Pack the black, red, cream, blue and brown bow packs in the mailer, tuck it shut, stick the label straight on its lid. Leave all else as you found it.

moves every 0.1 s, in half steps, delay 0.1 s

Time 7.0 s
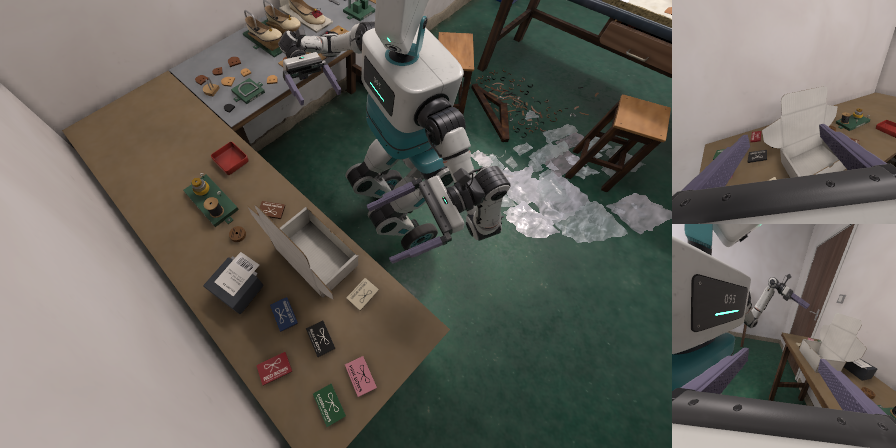C562 R475698475544516412412487454128e480728588 L514676335409530471467490594128e597727367

hold
R500496500 L500496500
R500486500e500486500 L500486500e500486500
R500474500e502472501 L500474500e499474502
R500464500e502462501 L500462500e499464502
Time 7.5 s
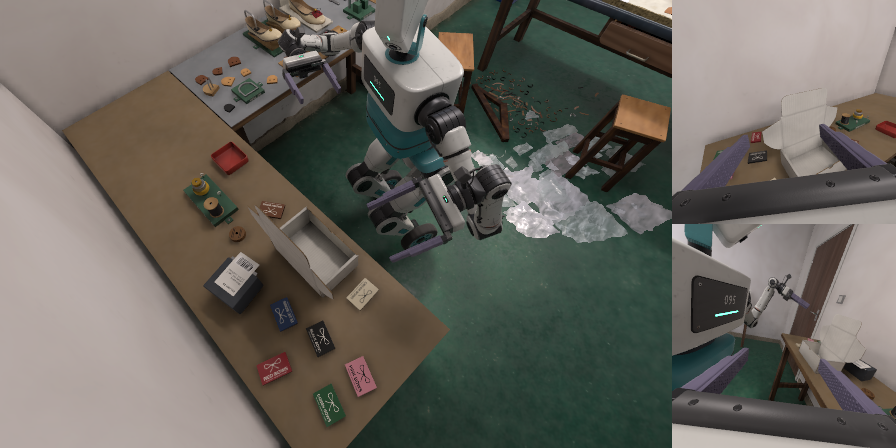C562 R475695475544516412412487454128e479724588 L514673335409530471467490594128e597724367

R500454500e498458499 L500454500e501454498
R500448500e494454500 L500448500e500448494
R500452500e496456500 L500454500e500454496
R500460500e500460500 L500460500e500460500
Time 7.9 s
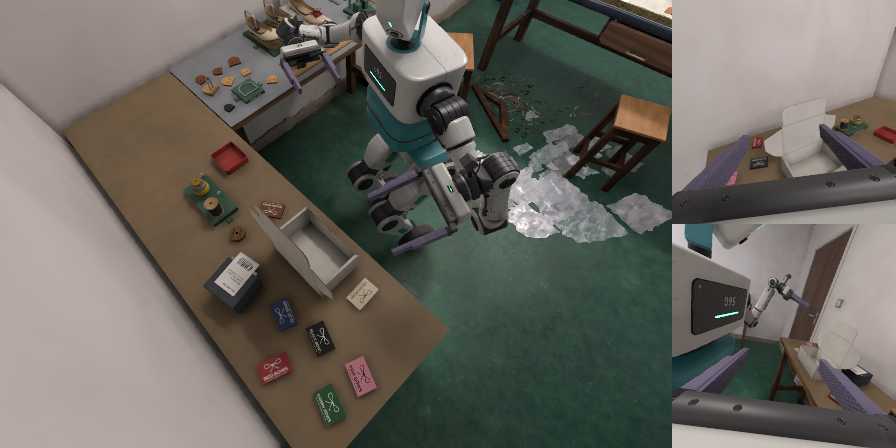C562 R475684475544516412412486454128e479715588 L514662335409530471467490594128e597713366

R500462500e502462501 L500462500e499462502
R500460500e500462500 L500460500e500462500
R500460500e498462499 L500460500e500460500
R500460500e500462500 L500460500e500460500
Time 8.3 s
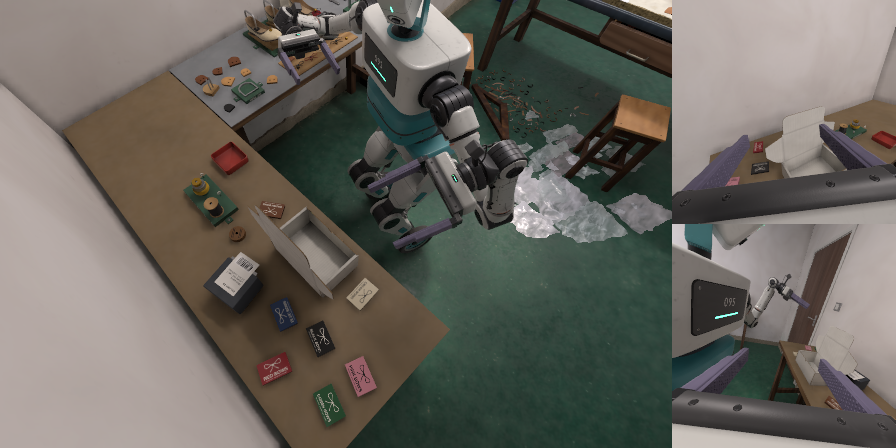C562 R475676475544516412412487454128e479708588 L514654335409530471467490594128e597707366

R500462500e502460501 L500462500e499462502
R500462500e502460501 L500462500e499462502
R500462500e502460501 L500462500e501462503
R500460500e500460500 L500460500e502460501
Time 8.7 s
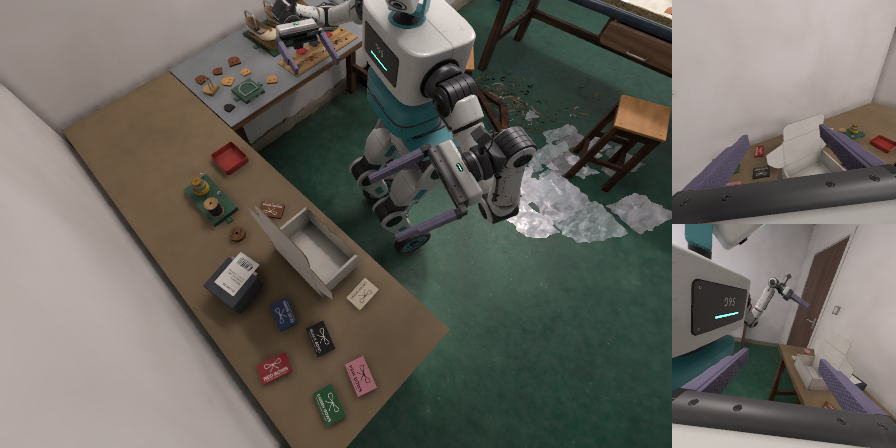C562 R475668475544516412412487454128e479699588 L514646335409530471467490594128e597698366

R500462500e500462500 L500462500e500462500
R500470500e504466500 L500468500e499468504
R500482500e506474500 L500480500e499480508
R500492500
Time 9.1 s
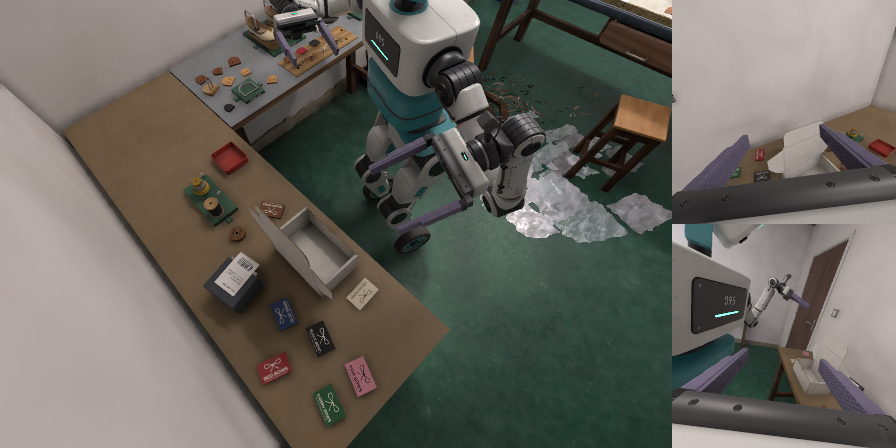C562 R475660475544516412412487454128e479691588 L514638335409530471467490594128e597690366

hold
hold
hold
hold
B500500501
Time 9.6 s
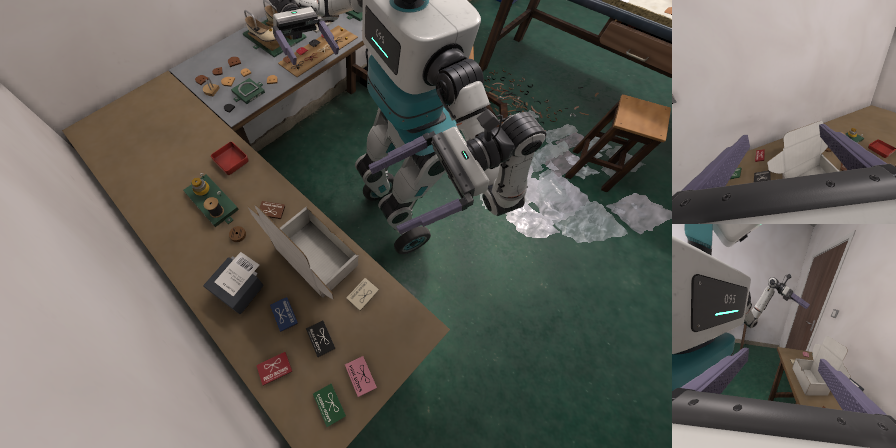C562 R475660475544516412412487454128e480689588 L514638335409530471467490594128e597689367

B500500507
B500500516
B500500527
R501500498 L503500499 B500500537
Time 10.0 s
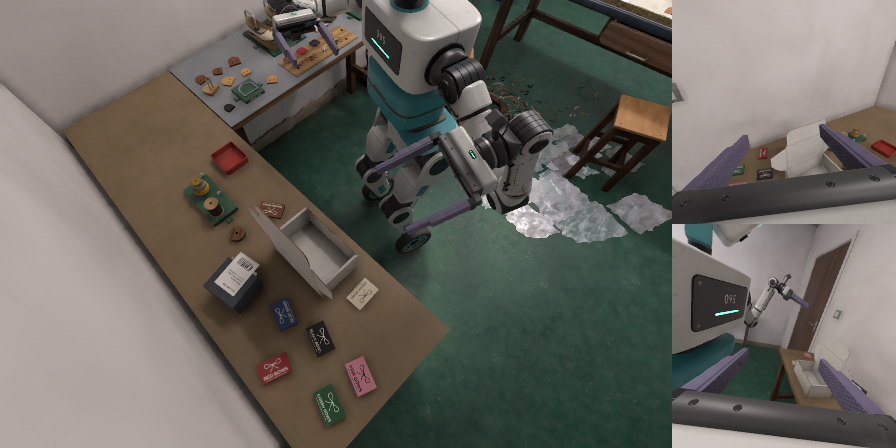C562 R476660473547516413414487451128e477689587 L519638334410530468464490593128e600689368

B500500546
B500500553
B500500560
L502500501 B500500567
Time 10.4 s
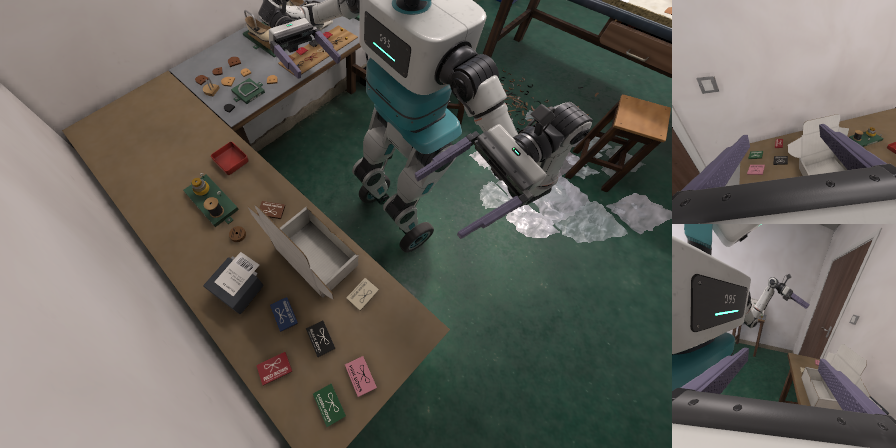C562 R479660461559516421422487439128e464689575 L543638330416530455450490586128e616689375

B500500572
B500500575
R501500498 L501500498 B500500577
B500500578
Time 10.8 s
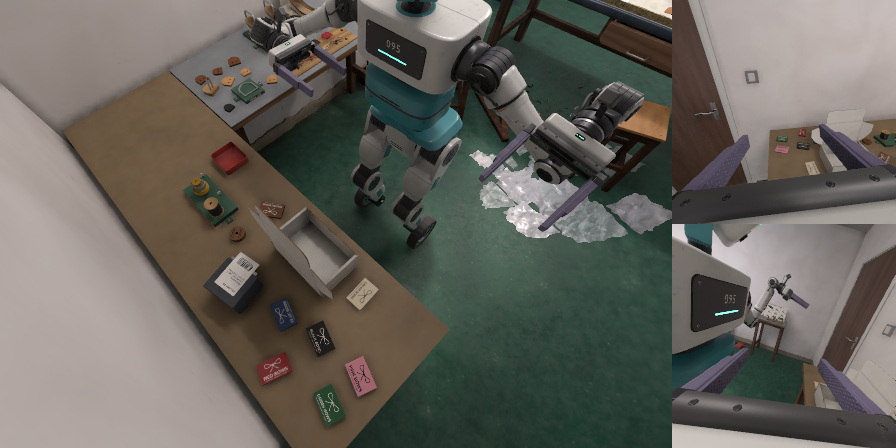C562 R486660444576516437438487423128e447689553 L578638332428530437432490573128e638689391

B500500578
R500498500500500500500 B500500576
B500500573
R499500502 B500500568
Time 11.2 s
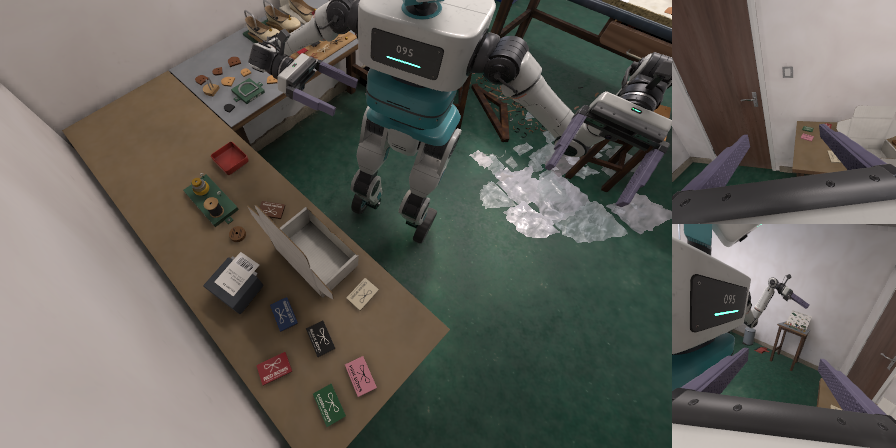C562 R498660429589516457458487410128e434689525 L614638341445530422417490555128e659689413

B500500562
B500500555
B500500547
L498500499 B500500539
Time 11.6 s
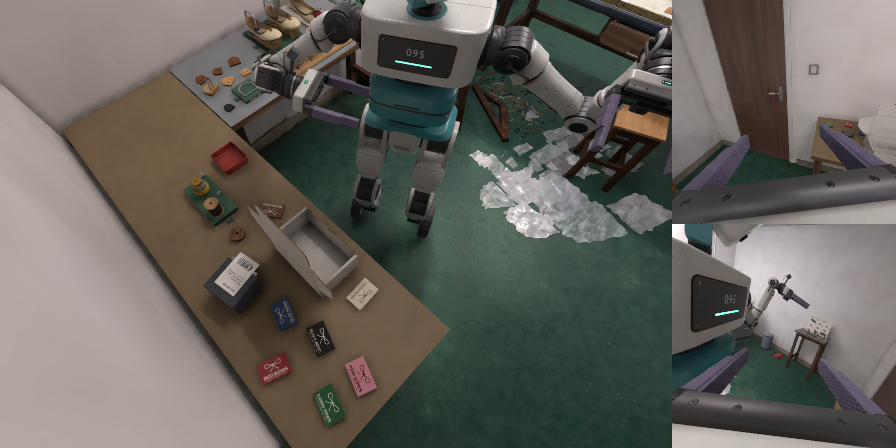C562 R510660420595516474476487404128e429689501 L640638355460530413408490539128e671689435

B500500530
L498500499 B500500519
L498500499 B500500509
R497500501 L496500499 B503500508
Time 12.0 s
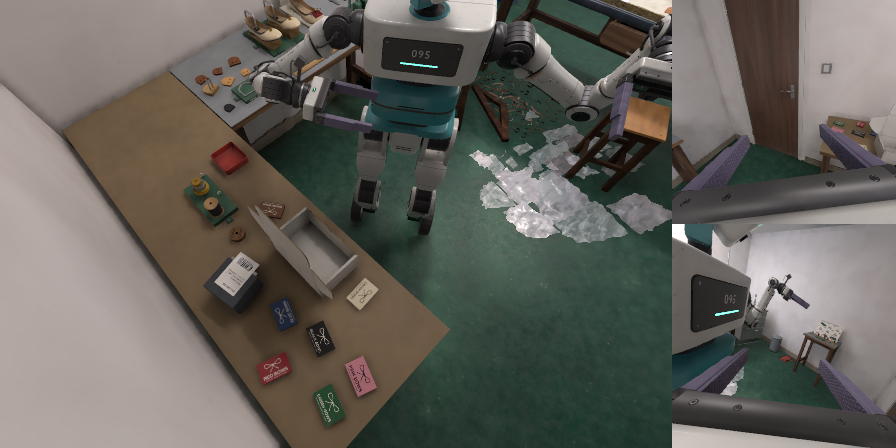C562 R515660416597516481483487402128e428689489 L650638362467530410406490531128e675689446

B511500519
L501500498 B520501536
R502502494 B528501551
L503502499 B533502560
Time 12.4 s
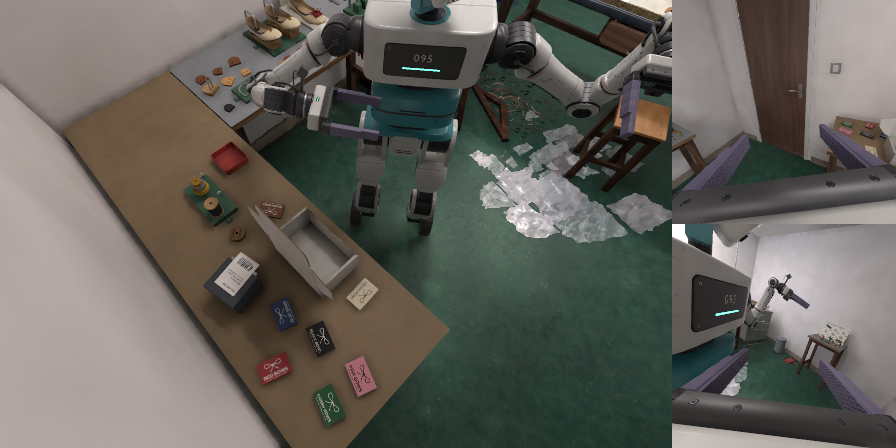C562 R519660408598516489491487401128e427689477 L658638364475530408403490524128e676689449

L502500501 B535502564
B534502563
B530502557
B524501545
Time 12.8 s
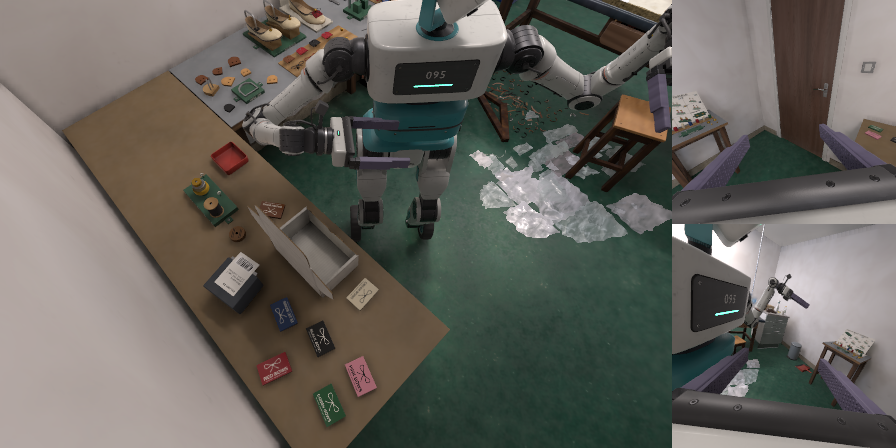C562 R533660387598516508510487401128e429689438 L678638371493530405401490505128e679689458

R499498502 B515500530
L497498501 B506500513
R497498503 L496498500 B502500497
B503500485
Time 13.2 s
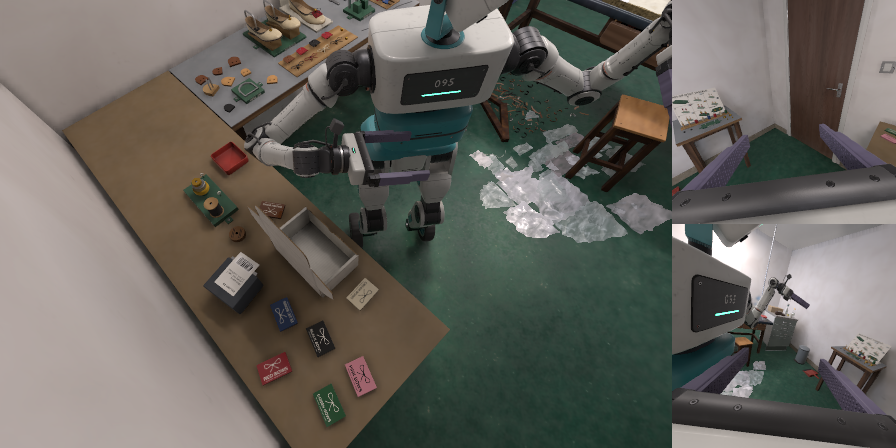C562 R539660380598516516518487402128e433689418 L685638375500530405401490497128e680689463

B507500476
L500502496 B511500467
B515500457
L499500497 B518499449
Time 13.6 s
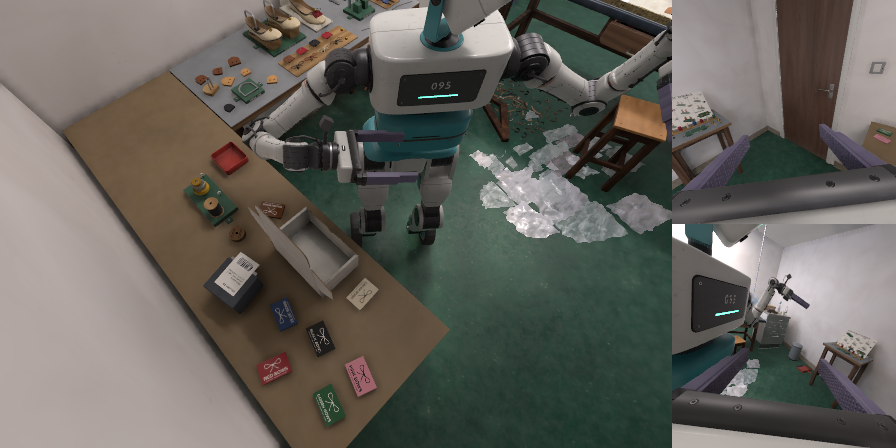C562 R533660378598516507509487401128e431689424 L677638360492530405401490506128e680689452

R498502499 B520499442
B521499435
L498500499 B523498430
B524498426
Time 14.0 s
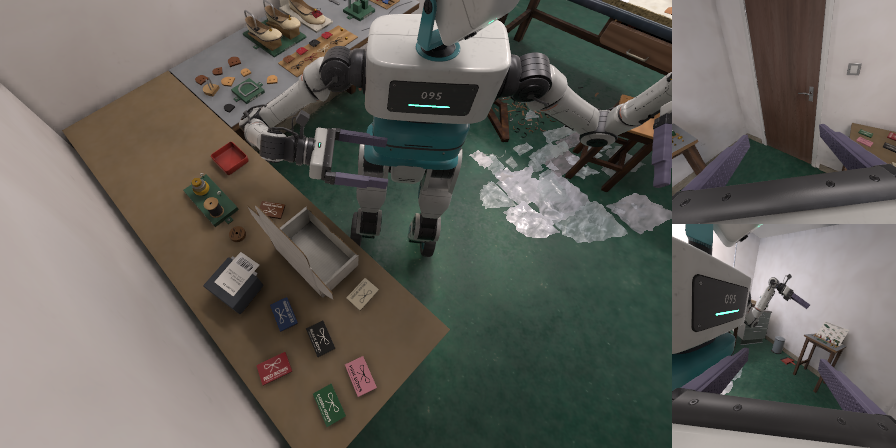C562 R516660374598516486488487402128e426689443 L653638325471530409404490527128e675689412

R498500499500502500500 B525498423
B525498421
B525498422
B525499423
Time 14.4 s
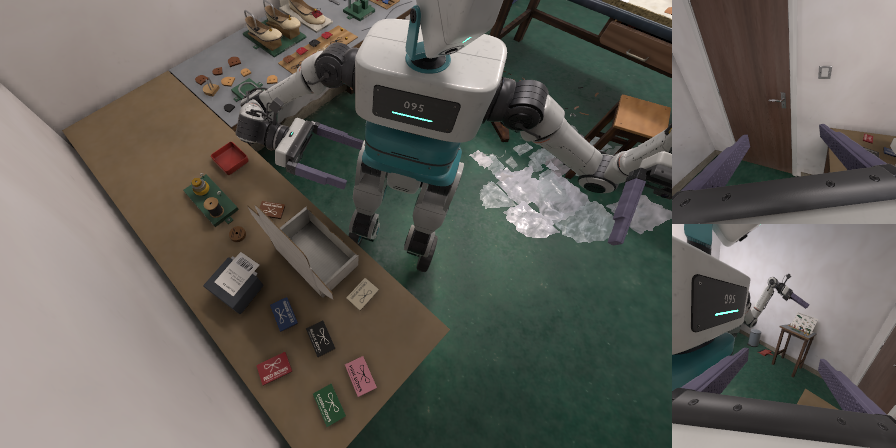C562 R499660374592516464466486407128e425689458 L622638297453530417412490546128e664689382

B524499426
B523498430
B521498435
B519499441
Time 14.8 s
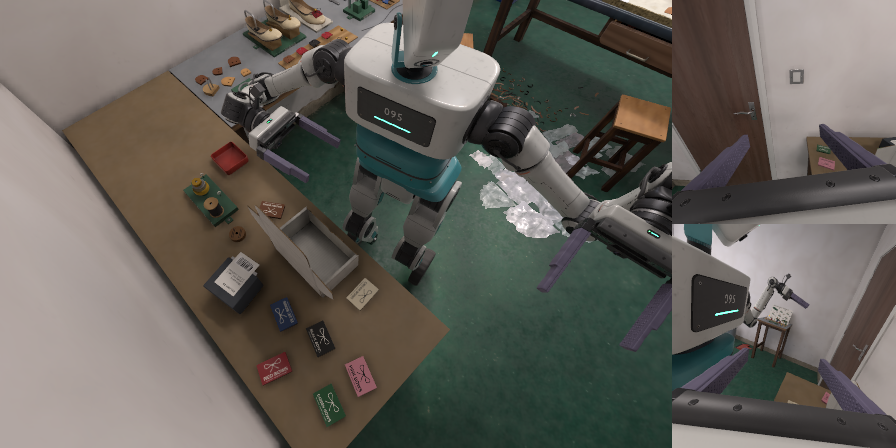C562 R479660379580516443444487418128e429689481 L579638274434530431426490567128e638689341

B517499449
R503500499500498500500 L504500501 B514500457
B511500466
B508500476
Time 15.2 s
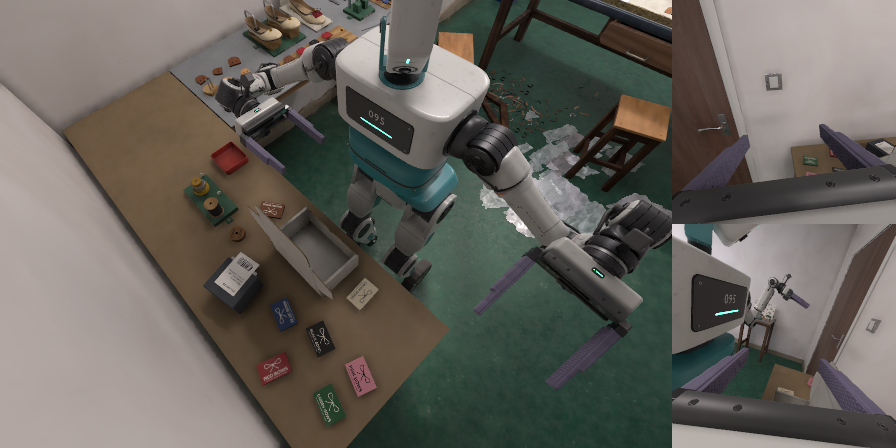C562 R469660383572516433434487426128e433689490 L554638266425530441436490576128e621689324

B504500486
L504498500
hold
L502500501
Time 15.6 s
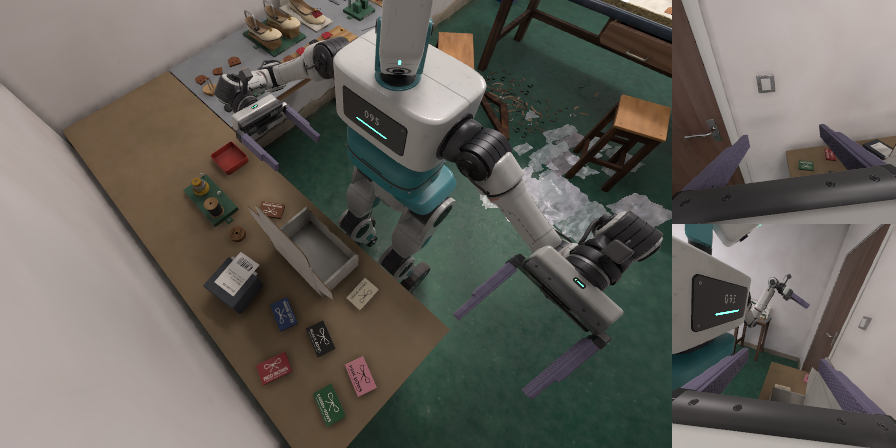C562 R467660384571516431432487428128e434689492 L550638265424530443438490578128e618689322

hold
hold
hold
L490530503504500495460
L479560505507498492460
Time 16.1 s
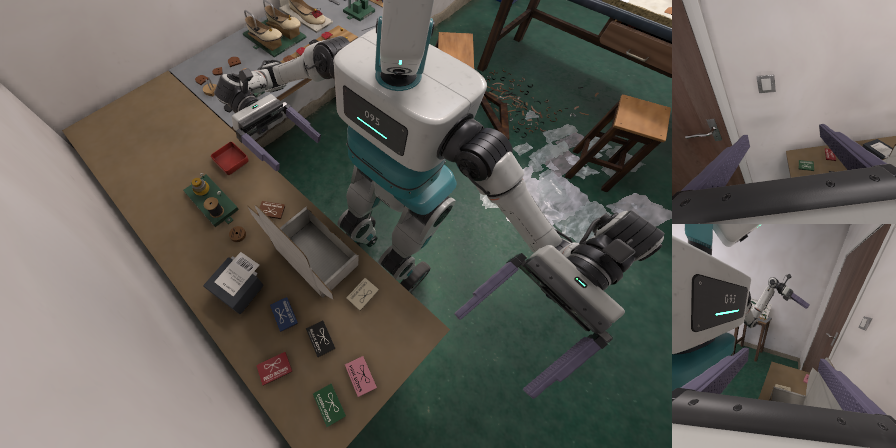C562 R467660384571516431432487427128e434689492 L550638265424530443438490578128e618689322

L469582507511498489460
L462594509512500485500
L459596512515500484472
L456594515517500485500
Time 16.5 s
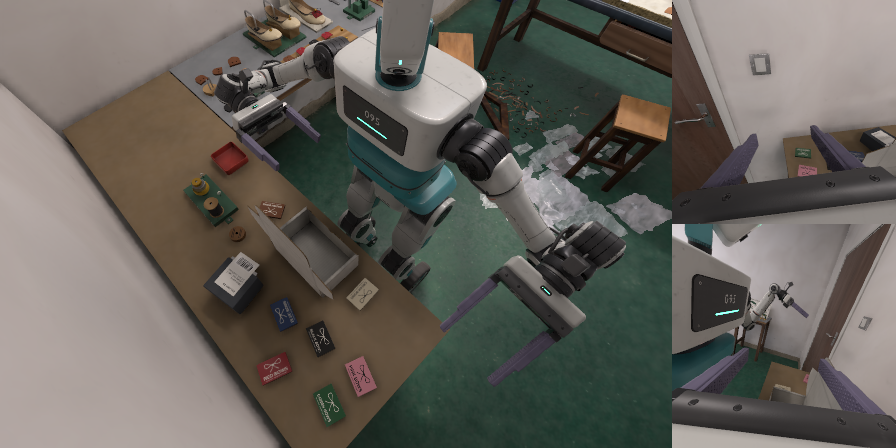C562 R467660384571516431432487427128e434689492 L544655266427540444436490576088e618695327

L452594518517500485500
L449592521517500485500
L446588524517500485500
L445584526517502483500
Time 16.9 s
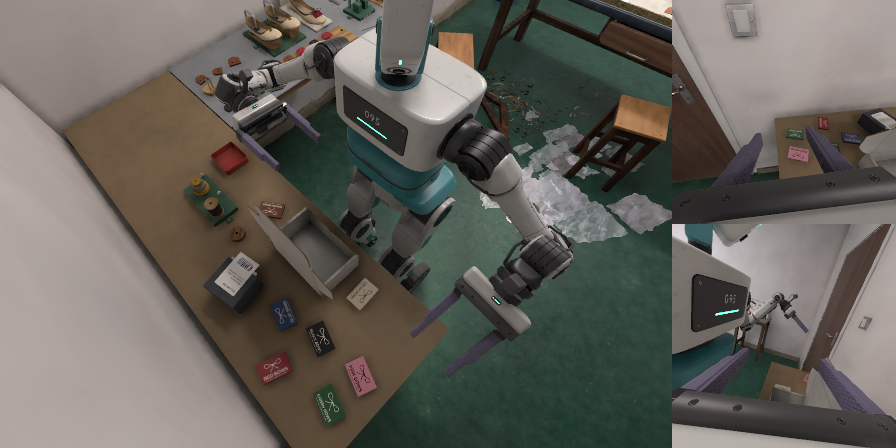C562 R467660384571516431432487428128e434689492 L533676270433555450435488575079e619696330

L441580530519502484500
L439578534519502484500
L443576542517502483500
L446574550517502483500
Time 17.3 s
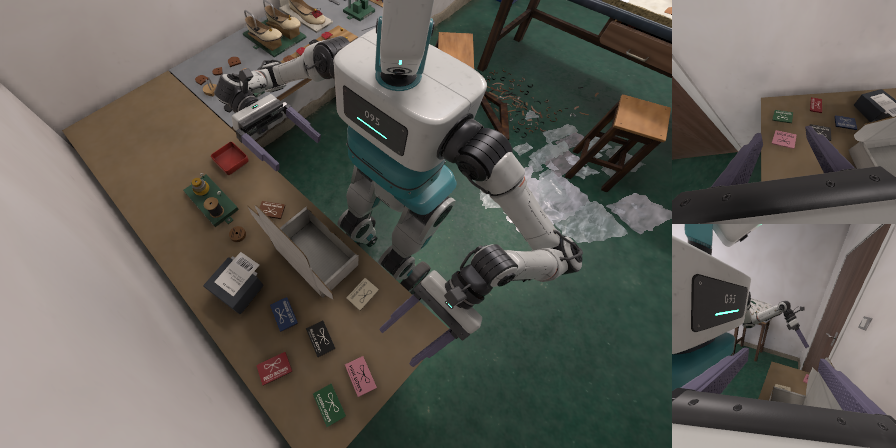C562 R467660384571516431432487428128e434689492 L520694276440569460434486573079e619690323

L452570561516500481500
L462564569514498480500
L473558580512498481500
L480552589510498480500
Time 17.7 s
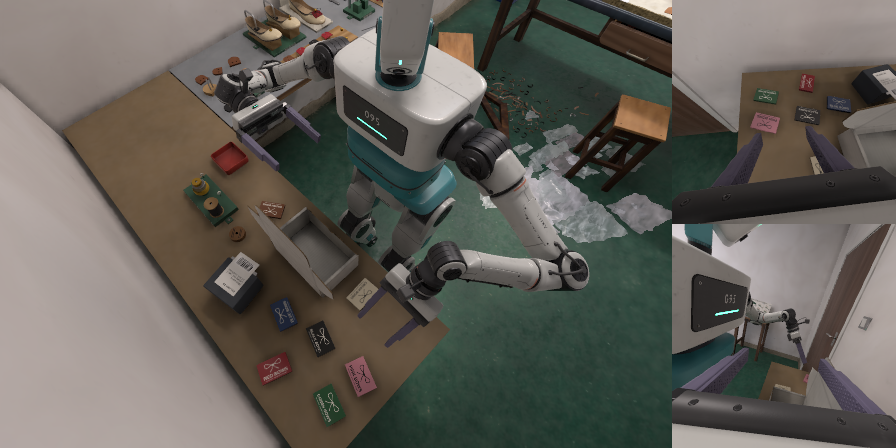C562 R467660384571516431432487428128e434689492 L510710289452582468431487571079e612683312

L489546594508498480500
L493542594505498481500e421534488
L496544587503498482500e430512481
L497546574502498484500e441500481
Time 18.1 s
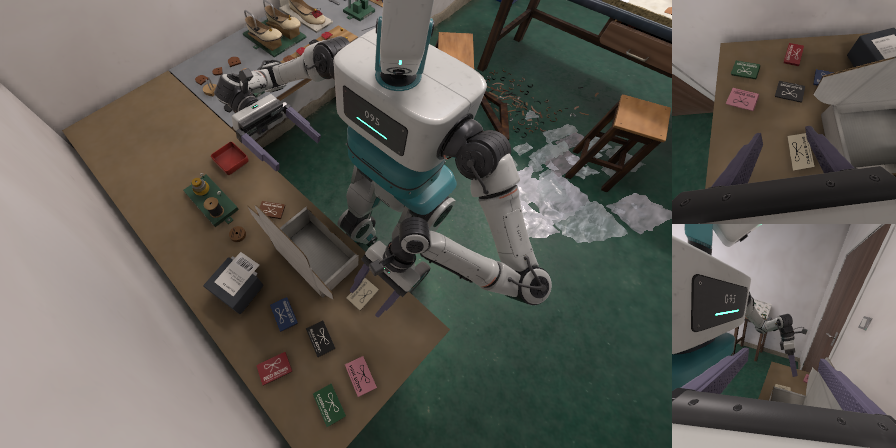C562 R467660384571516431432487428128e434689492 L506720309465589472428494569079e595692309

L497544551503500488500e462496487
L498540527503500493500e484494492
L497528512e497492492
L499514504e500490494
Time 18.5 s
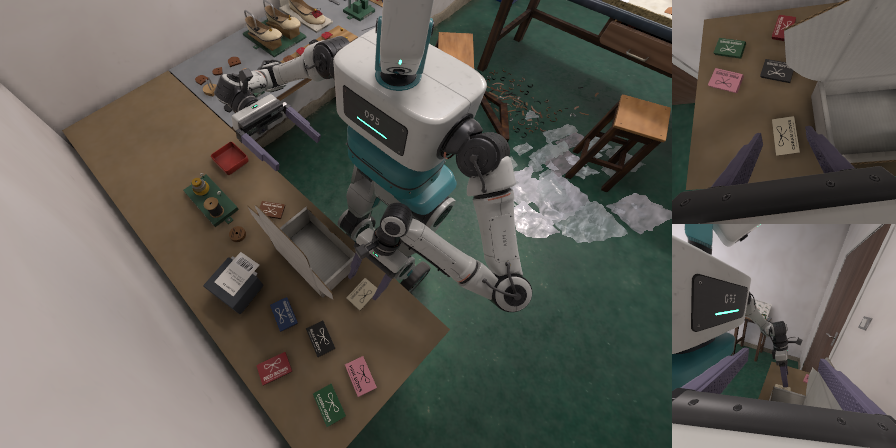C562 R467660384571516431432487427128e434689492 L506730320474592471427500568079e586692306

hold
hold
hold
L496524494
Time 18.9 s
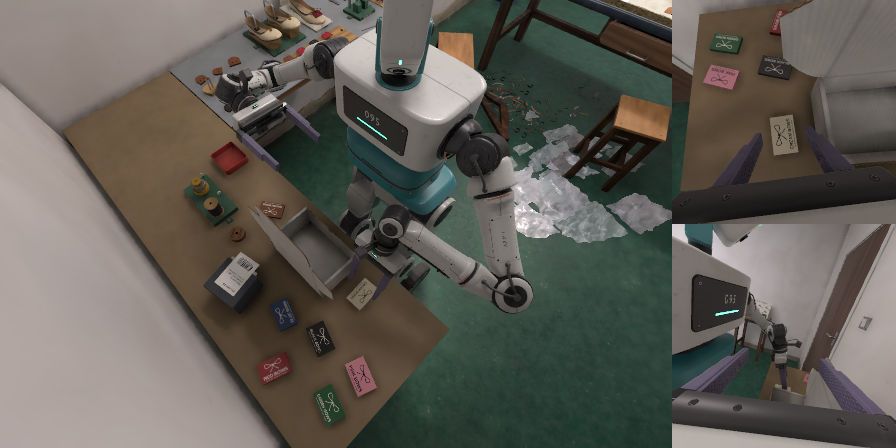C562 R467660384571516431432487427128e434689492 L505731321474593472427500568079e586690305

L494546489
L494552489
L495548491
L496538494
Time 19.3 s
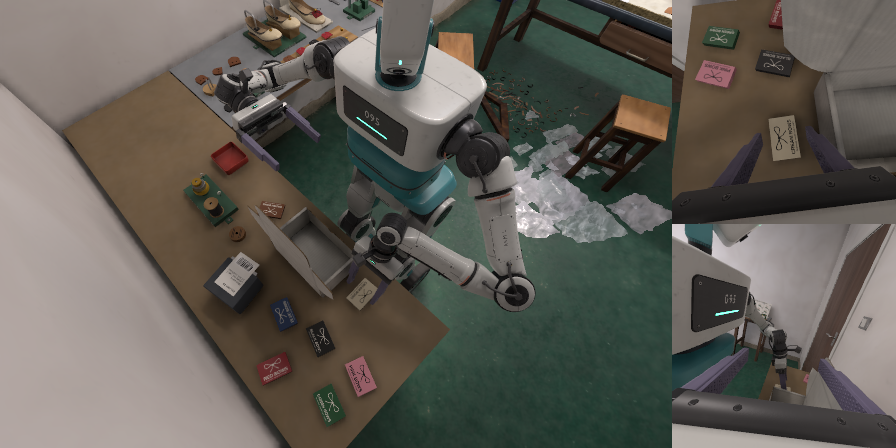C562 R467660384571516431432487428128e434689492 L504739319474593472427500568079e588692306

L499530497
L500516500
hold
hold
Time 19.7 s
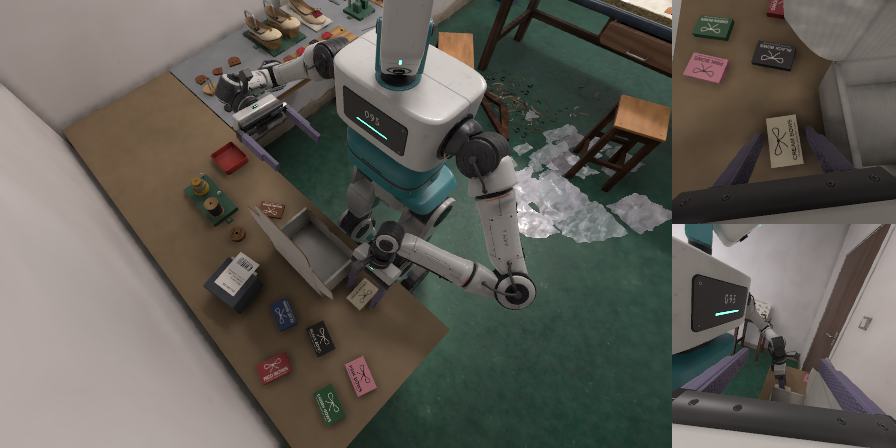C562 R467660384571516431432487428128e434689492 L504746318474593472427500568079e590693308

L500500500500500500472
hold
hold
hold
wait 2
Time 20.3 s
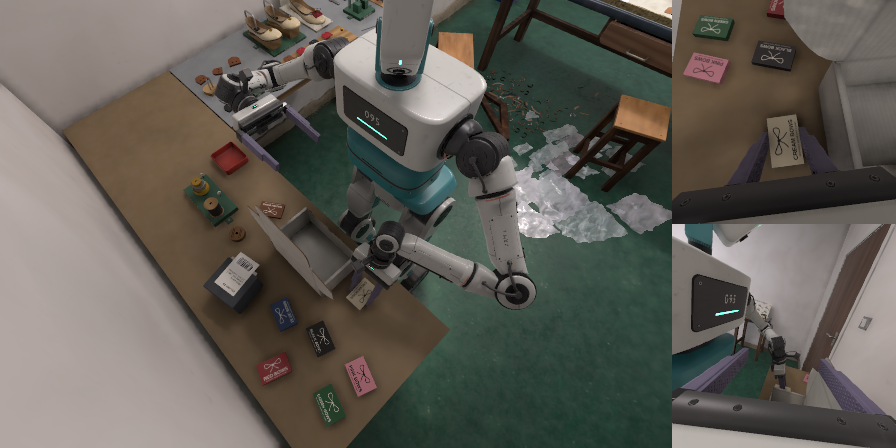C562 R467660384571516431432487427128e434689492 L504746318474593472427500568054e590693308

hold
L500500500500500500497
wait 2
R486522503508508501481 L498468499
R471546504516516502500 L494434498502502501500
R462562504523520502500 L486412499504510501500
R455570504527524502500 L478404502506518502500
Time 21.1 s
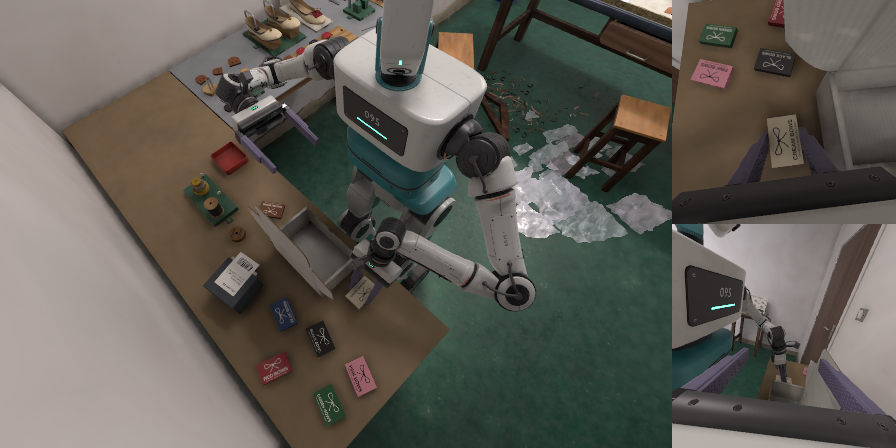C562 R464665384566521428428490431128e436688496 L503739318474593473427499569054e588691306

R456574502528526505500 L467408524504524501500e446474474
R461574502528524505500 L459420549499526497500e413468470
R461572500528524505500 L447442565497526497500e391458472
R462570498528524507500 L435464573496522499500e383452482
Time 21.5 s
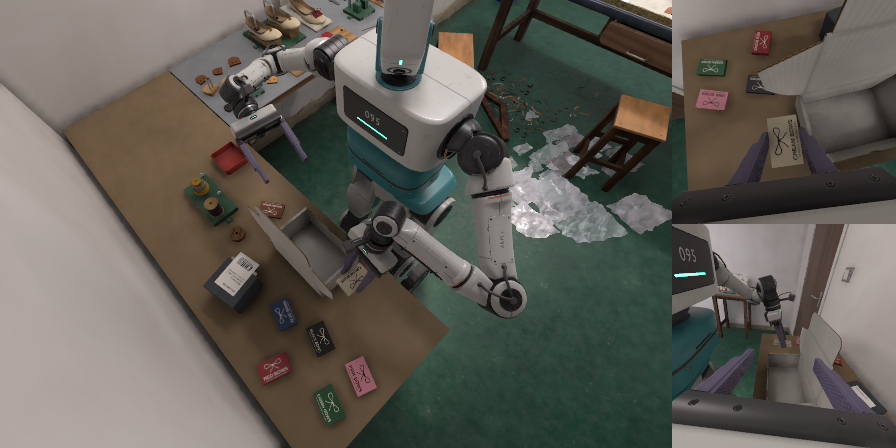C562 R455681385552537423417501444109e438681505 L497719323469593480440498580054e576685300

R465570497529522507500 L426484574498518499500e384452493
R467570498530522505500 L420498572499516502500e395454506
R468568500528524507500 L421512565499514502500e407476519
R469564503528524507500 L427518559499512504500
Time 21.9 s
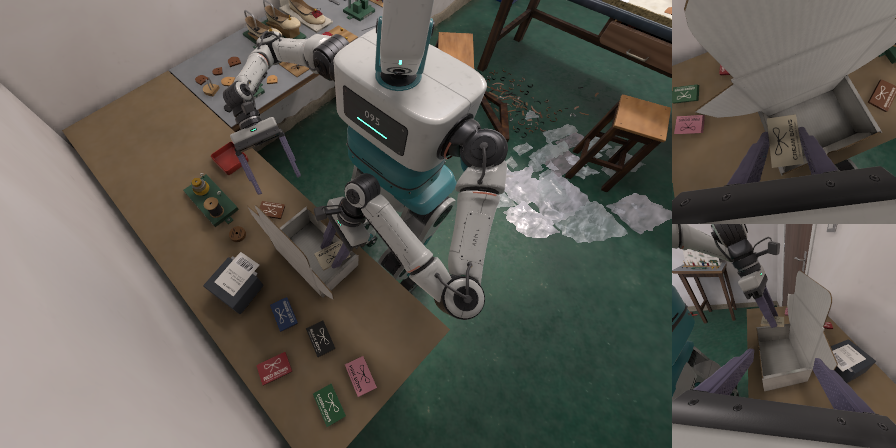C562 R447696384537556426408508461109e435672507 L481714339467593482452500588054e551674298

R469560507528524507500 L446524545501510503500
R468554511528526507500 L465526529501506503500
R469550518526528506500 L482520514
R470546522523528507500 L493510508501502503500
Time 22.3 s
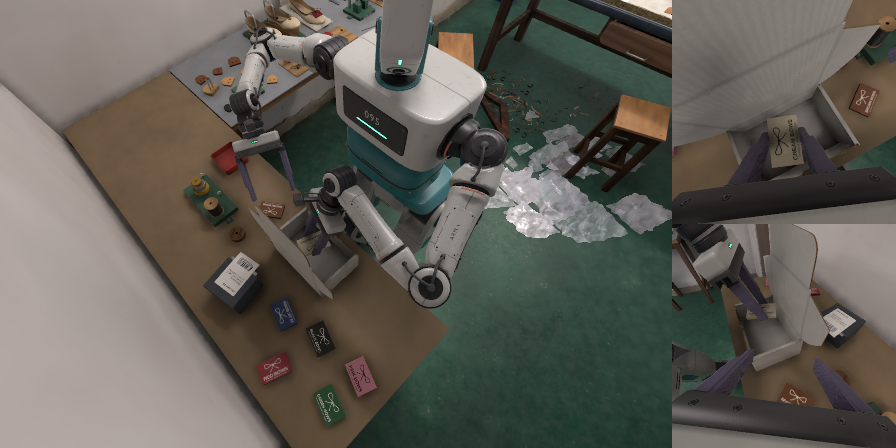C562 R440710385520572434402510481109e432669505 L468719349465592483459501591054e538675304

R471542530523528507500 L499504502
R472538534523528507500
R469540535520528508500
R472546532519526507500
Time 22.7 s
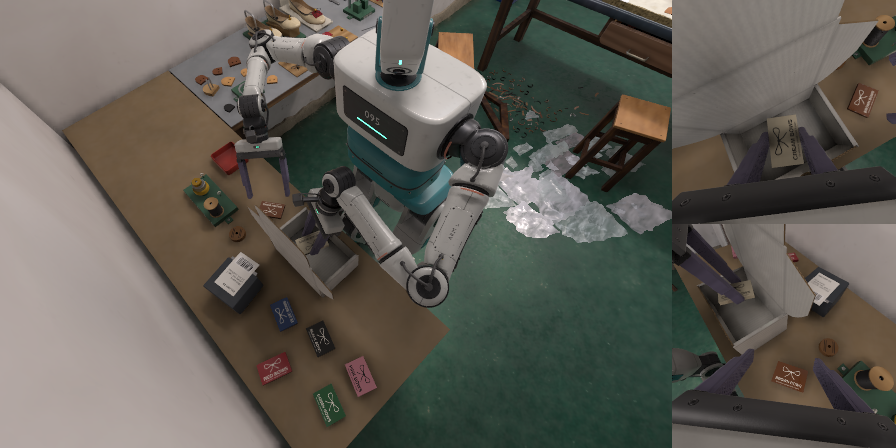C562 R433719392503583445400506504109e431670504 L467721350464592484460500591054e538676304

R480548522515520506500
R487544512509512504500
R494530504506506502500
R498516499
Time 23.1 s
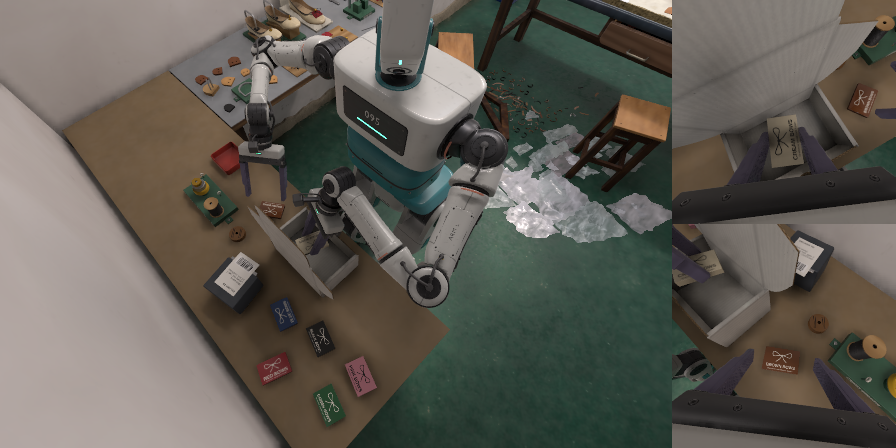C562 R429729396491589455402500519109e432675502 L467721350464592484460500591054e538676304

hold
hold
hold
R500516494 L496526499
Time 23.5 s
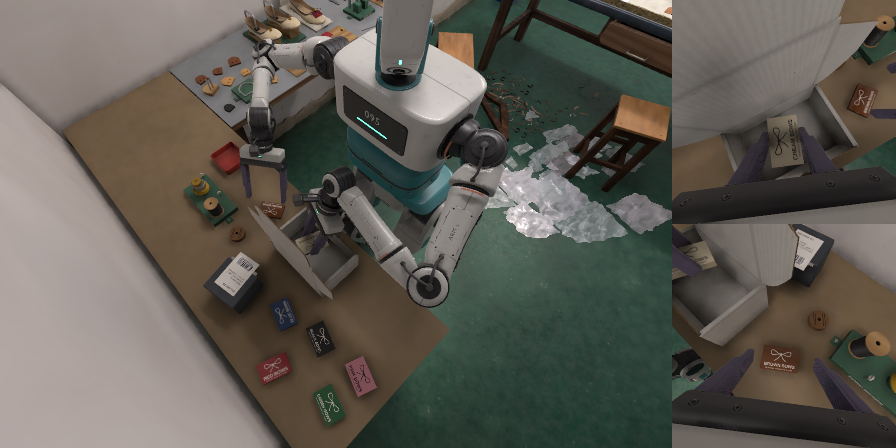C562 R428731396491589455402500520109e433677501 L467721350464592484460500591054e538676304

R501532487 L493550497
R501540487 L491564494
R501538487 L491570494
R500534489 L491568494
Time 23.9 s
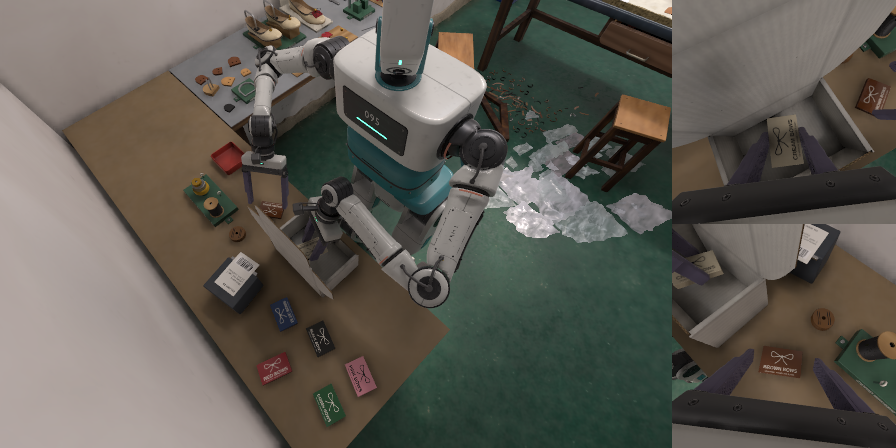C562 R428739394491589456402500520109e434683499 L466734349464592484460500591054e541682305

R501532492 L493560495
R501528496 L497544497
R500522500 L498530499
R500512500 L498514499
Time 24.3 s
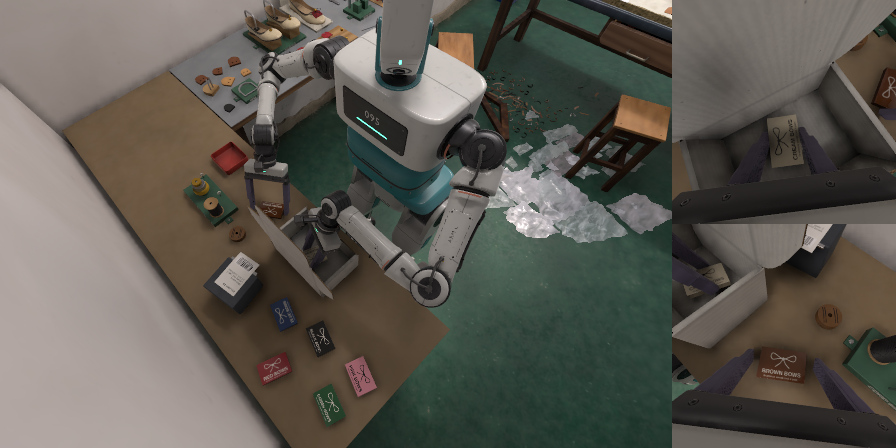C562 R429745393491589456402500520109e435686498 L465744348464592484460500591054e542686306

L499504502
hold
R500500500500502500472 L502500501500500500515
hold
R500500500500500500500
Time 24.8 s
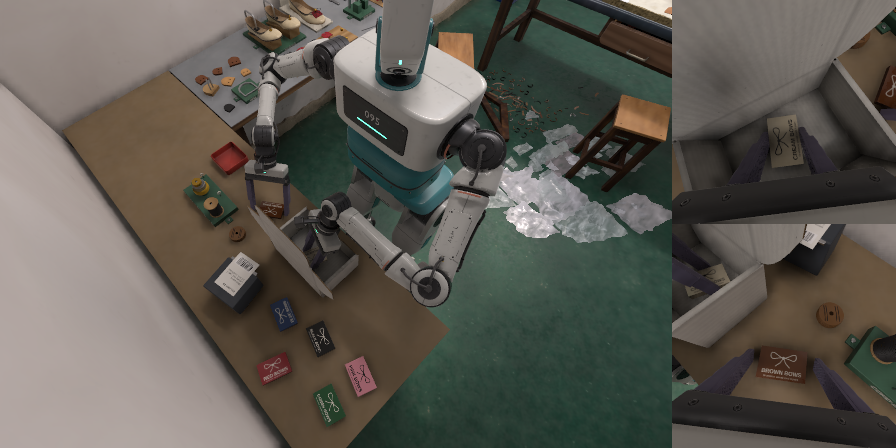C562 R429746393491589456402500520109e436686498 L465745348464592484460500591054e543687307

hold
hold
hold
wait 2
R501472496 L504468501
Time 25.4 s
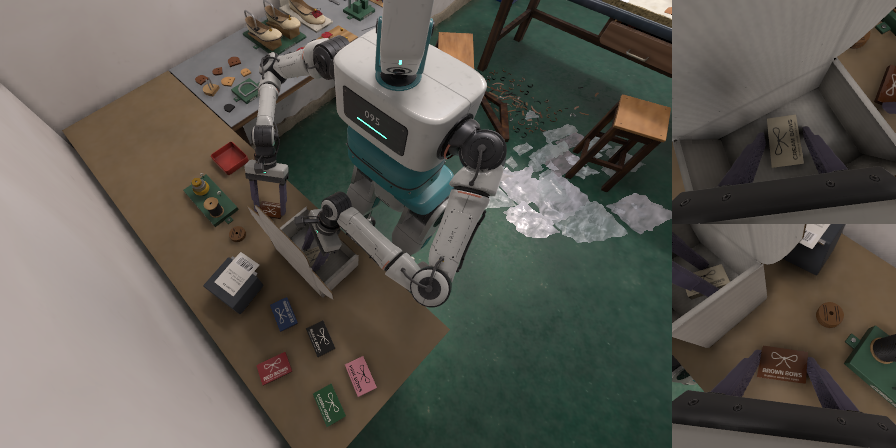C562 R429746393491589456402500520083e436686498 L465745348464592484460500591069e543687307

R506442491 L511434504
R516422481500502500500 L521412502503504499500
R525414469500504500500 L529404498503510499510
R534418457500506500500 L543408489504518500500e529446464
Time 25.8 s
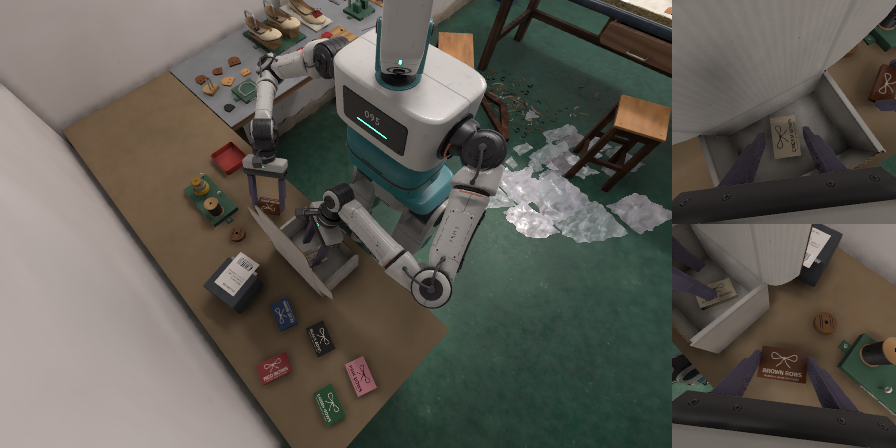C562 R430735391490589455402500521083e433686495 L467733349464592485461500592069e542682304

R542428448500508500500 L558422478505524498500
R548442437500510500500 L567448466507530498500
R551458430501514498500e481522363 L570472459509534499500
R555482427500518500500e480498372 L567490451507536498500
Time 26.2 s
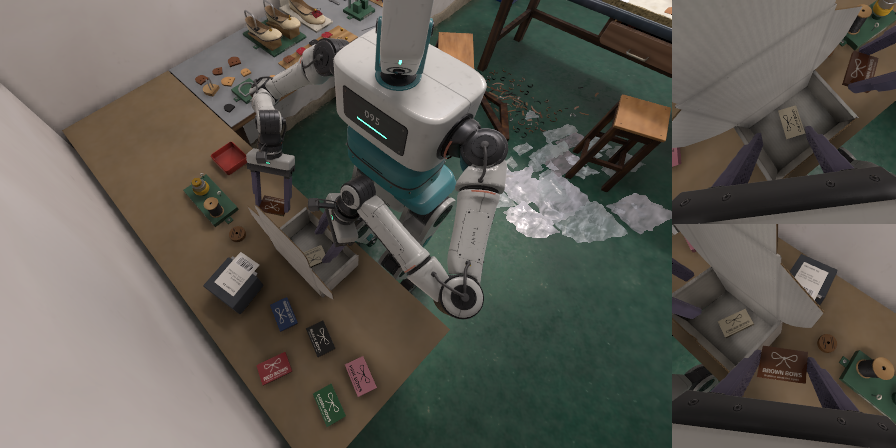C562 R439719379488589456404500527083e428694473 L479716344462593495477496597079e555672296

R557500426500518500500e484482382 L561498444504536500500
R563504428500514500500e486468387 L552500439504536501500
R568500430500512500500e493460388 L542498433501536503500
R568500436500508500500e502462397 L532498424499536504500
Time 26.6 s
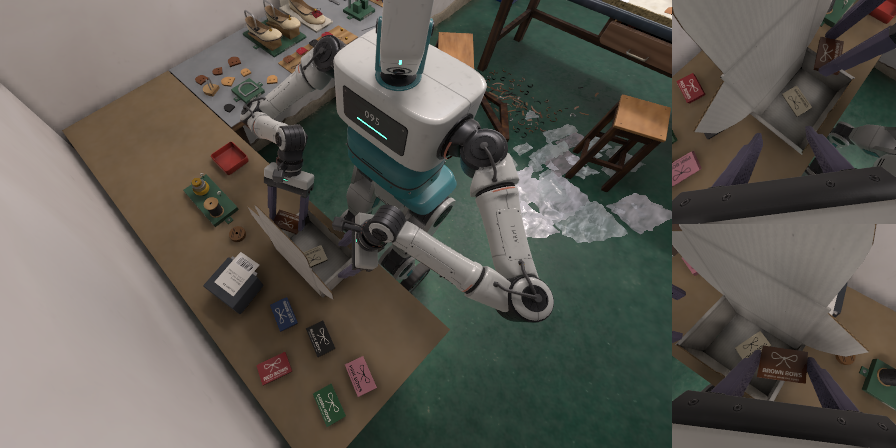C562 R452717363482589458408500539083e425690445 L493714332463592509505492600079e584665293

R562504447499504497500e510464416 L525496420496536505500
R545512462499504497500e504470446 L516496416495536507500
R527518476e502476468 L508496415493536508500
R513516488e496484488 L501496416492536510500
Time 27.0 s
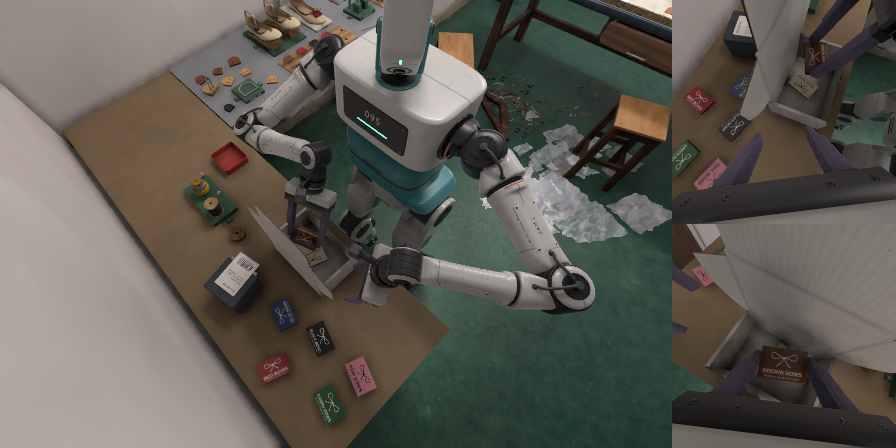C562 R465718351480589459410499544083e426682426 L498713315463591518532494595079e598660296

R504510495e494488498 L493498420492536510500
Re497494501 L485504430493536508500
L477508437496536505500
L467514448497536503500
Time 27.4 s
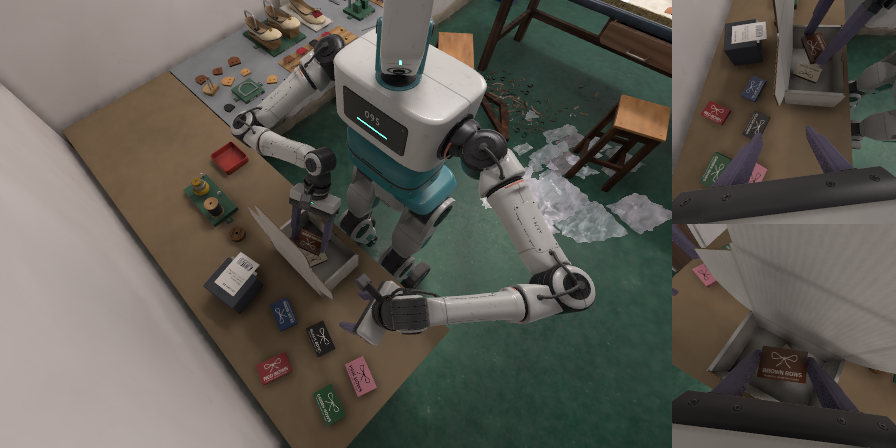C562 R467720350480589459410500544083e425680424 L497713298462589524556501583079e596661296

L458520460497536503500
L451526472498536499500
L443534482499536497500
L439542491501534498500
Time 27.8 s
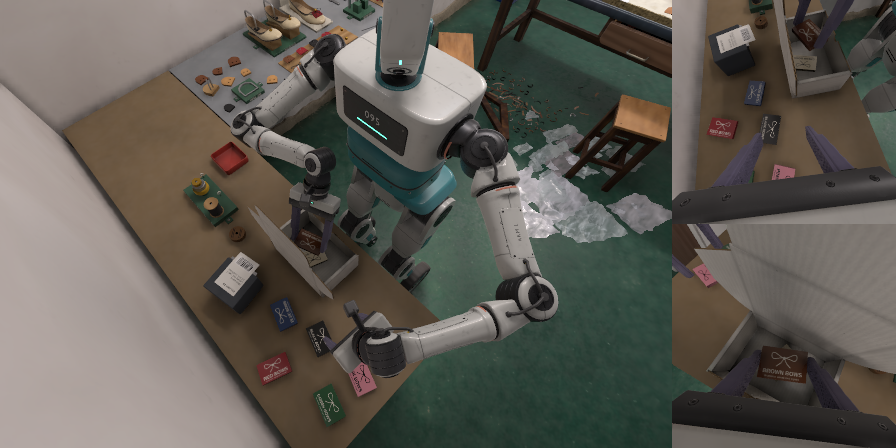C562 R467720350480589459410500544083e425680424 L489717288469589534577503564079e579665293

L442548494501532496500
L458548498499524497500
L473544502498512499500
L488530502498504499500
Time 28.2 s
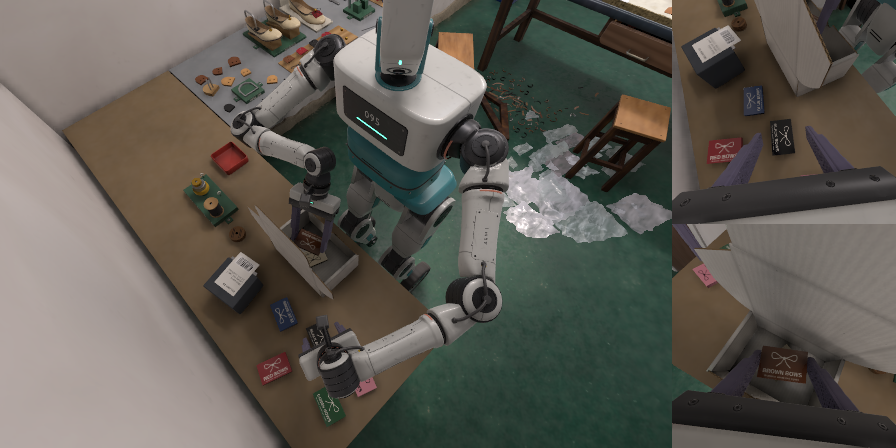C562 R467720350480589459410500544083e425680424 L477727287480589542590500544079e557668294

L496514500
L498506499
hold
hold
